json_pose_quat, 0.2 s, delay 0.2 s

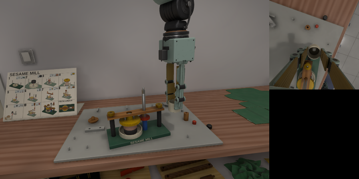R 409 -749 141, 0 0 -100, -98 -18 0, 48. Base. Camera -128 -548 372, 95 -7 -30, -10 -99 -6
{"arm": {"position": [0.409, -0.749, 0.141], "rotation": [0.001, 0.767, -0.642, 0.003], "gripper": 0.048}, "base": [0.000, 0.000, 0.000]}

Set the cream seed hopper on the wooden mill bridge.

{"arm": {"position": [0.405, -0.713, 0.236], "rotation": [-0.001, 0.767, -0.642, 0.000], "gripper": 0.045}}
